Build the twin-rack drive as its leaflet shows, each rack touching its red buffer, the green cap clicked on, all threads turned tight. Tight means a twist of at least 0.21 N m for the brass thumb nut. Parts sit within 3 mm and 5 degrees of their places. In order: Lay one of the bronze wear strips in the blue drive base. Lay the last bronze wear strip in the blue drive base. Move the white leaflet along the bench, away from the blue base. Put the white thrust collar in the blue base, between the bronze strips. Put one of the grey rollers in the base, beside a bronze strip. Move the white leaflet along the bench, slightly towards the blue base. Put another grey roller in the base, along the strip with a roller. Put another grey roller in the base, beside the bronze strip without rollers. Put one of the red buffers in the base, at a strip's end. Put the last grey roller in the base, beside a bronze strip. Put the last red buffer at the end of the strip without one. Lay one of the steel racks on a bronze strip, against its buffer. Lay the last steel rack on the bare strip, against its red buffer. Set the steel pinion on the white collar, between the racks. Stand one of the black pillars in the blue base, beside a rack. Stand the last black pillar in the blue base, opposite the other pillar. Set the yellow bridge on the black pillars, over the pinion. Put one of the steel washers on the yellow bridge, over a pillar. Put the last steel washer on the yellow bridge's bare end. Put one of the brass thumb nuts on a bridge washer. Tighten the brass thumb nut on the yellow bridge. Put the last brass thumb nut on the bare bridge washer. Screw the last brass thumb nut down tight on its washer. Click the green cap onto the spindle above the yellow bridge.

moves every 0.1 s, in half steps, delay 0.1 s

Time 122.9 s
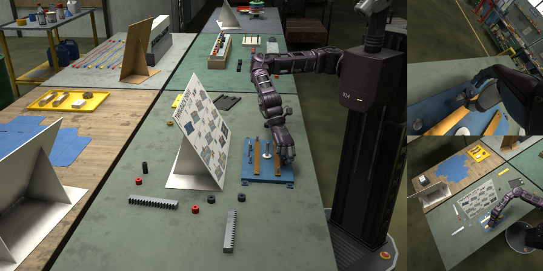C527 R565670538497600504538505408036t513515604i520564605m505563605r492533556l482533550e555613622

R504430495525502507500e516440464
R505438497521500506500e516446467
R504454498516500505500
R503476500
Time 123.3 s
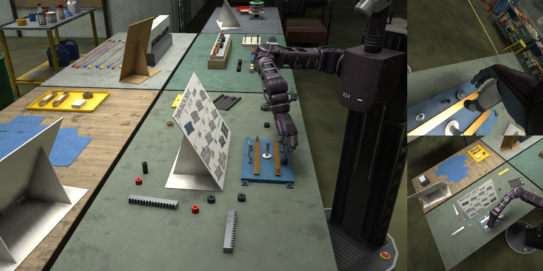C527 R566658538493598518537519409036t513515604i520564605m505563605r492533556l482533550e558603616

R501490498
R501496498502500501500
hold
hold
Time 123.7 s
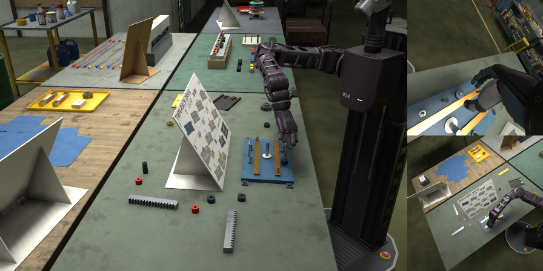C527 R565656538492598519537521410036t513515604i520564605m505563605r492533556l482533550e558602615

hold
R503496500
R503488500e499488502
R503476500e499476502
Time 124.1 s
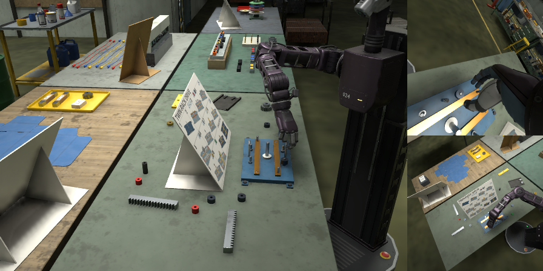C527 R565656538492598519537521410036t513515604i520564605m505563605r492533556l482533550e558601615

R504468501e499466502
R504460501e500460500
R503450500e500452500
R501442498e500446500
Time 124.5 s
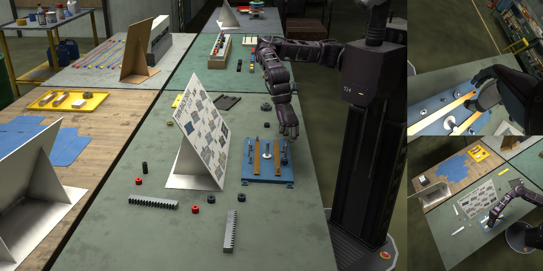C527 R565648538492598519537521410036t513515604i520564605m505563605r492533556l482533550e558593615

R504438498e502444501
R503442500e502448501
R503454500e500458500
R503458500e500460500
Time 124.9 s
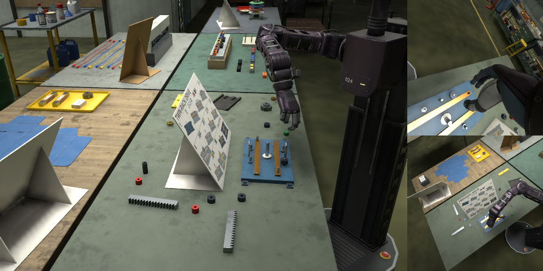C527 R565637538492598519537521410036t513515604i520564605m505563605r492533556l482533550e558583615

R504458498e500458500
R504458498e500456500
R503454500e500454500
R503454500e499456502
